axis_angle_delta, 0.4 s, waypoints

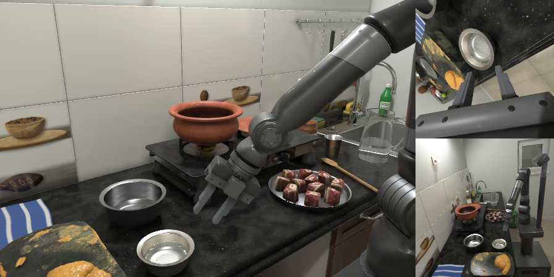R 312 385 150, 30 46 -84, -46 -70 -55, 40. Camera -208 766 551, 76 -56 -33, -59 -81 0

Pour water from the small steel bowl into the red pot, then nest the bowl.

position: 0.2 0.9 -2.3; rotation: 0.72 -0.53 -0.45 1.1
